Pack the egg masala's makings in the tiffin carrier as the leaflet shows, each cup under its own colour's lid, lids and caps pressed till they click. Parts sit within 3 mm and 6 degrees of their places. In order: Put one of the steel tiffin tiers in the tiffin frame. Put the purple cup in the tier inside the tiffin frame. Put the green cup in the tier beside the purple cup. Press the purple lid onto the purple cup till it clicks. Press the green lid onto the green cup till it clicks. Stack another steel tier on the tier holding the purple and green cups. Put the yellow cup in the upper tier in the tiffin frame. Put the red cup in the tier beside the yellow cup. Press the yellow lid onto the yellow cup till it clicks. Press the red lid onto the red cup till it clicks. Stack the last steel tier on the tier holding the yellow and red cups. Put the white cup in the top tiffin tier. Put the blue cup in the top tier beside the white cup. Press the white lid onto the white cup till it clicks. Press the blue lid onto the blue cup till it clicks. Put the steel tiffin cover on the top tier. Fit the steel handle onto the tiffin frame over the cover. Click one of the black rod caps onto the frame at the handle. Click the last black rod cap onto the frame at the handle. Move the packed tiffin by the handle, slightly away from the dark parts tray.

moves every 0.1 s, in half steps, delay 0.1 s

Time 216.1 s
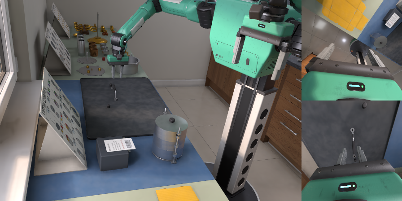C527 R470655614500600500405500468034e519554679 L575557416500600500441500581110e663530402

R490542522501508502500
R499524507
R503508501
R503500501500502500500
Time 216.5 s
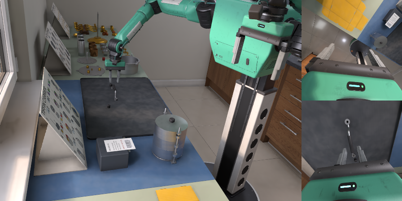C527 R467665620500600500403500475034e517556677 L574557416500600500441500581110e663530402

hold
R502498499
R504510498
R506530498
